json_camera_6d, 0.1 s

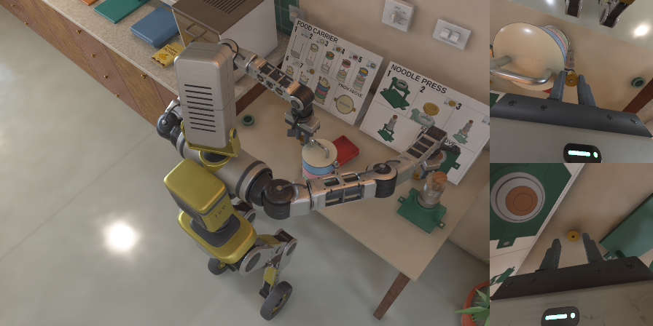R 641 27 1429, 15 53 83, 13 83 -55, 42. L 202 -87 1368, 13 54 83, -75 -49 44, 23. Base. Camera 1341, -14 -54 -83
{"right": {"position": [0.641, 0.027, 1.429], "rotation": [0.980, -0.189, -0.060, 0.125, 0.826, -0.549], "gripper": 0.042}, "left": {"position": [0.202, -0.087, 1.368], "rotation": [-0.649, 0.683, -0.336, -0.749, -0.495, 0.441], "gripper": 0.023}, "base": [0.000, 0.000, 0.000]}

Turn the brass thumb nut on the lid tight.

{"right": {"position": [0.641, 0.027, 1.428], "rotation": [0.980, -0.189, -0.061, 0.125, 0.826, -0.550], "gripper": 0.042}, "left": {"position": [0.202, -0.087, 1.367], "rotation": [-0.937, 0.343, -0.068, -0.323, -0.772, 0.548], "gripper": 0.000}, "base": [0.000, 0.000, 0.000]}
